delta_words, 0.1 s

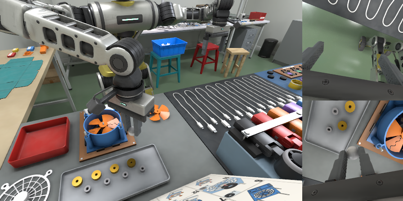R -52 313 282, -1 100 1, -86 -2 51, 24. L 318 251 763, 0 100 0, -88 0 -47, 110. Base. Camera 1223, 0 60 80, 100 0 0

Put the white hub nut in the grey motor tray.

R right 33 down 43 near 22 tipnear 1 cw 24 close 24 L right 0 tipaway 0 B500500500
